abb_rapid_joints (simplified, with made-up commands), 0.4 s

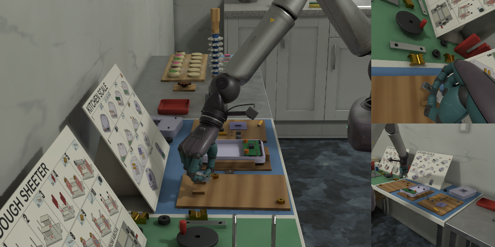R joints -33 44 9 91 -134 -17 107, 468 424 49, 0 0 -100, 35 94 1, 2, tips 18 34 106, 18 57 108, 7 44 64, -10 41 57, -22 41 51. Torso joints 637. Base. Camera 60 1636 641, 33 -89 -33, -94 -34 -2
MoveAbsJ [-32.7,44.3,9.0,91.1,-134.0,-17.3,107.0], v10, fine, tool0;
g_MoveTo 2.1;
Set_thumb [17.9,33.6,106.3];
Set_index [18.4,57.3,107.8];
Set_middle [6.7,44.3,63.8];
Set_ring [-9.7,41.2,57.0];
Set_little [-21.7,40.8,51.4];
Set_torso [637.4];
Set_base [0.0,0.0,0.0];

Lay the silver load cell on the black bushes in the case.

MoveAbsJ [-26.1,35.7,7.4,105.1,-128.4,-5.4,115.1], v300, fine, tool0;
g_MoveTo 0.0;
Set_thumb [18.4,38.3,103.9];
Set_index [19.5,51.7,105.1];
Set_middle [6.7,44.8,63.2];
Set_ring [-9.8,42.2,56.1];
Set_little [-21.7,41.7,50.6];
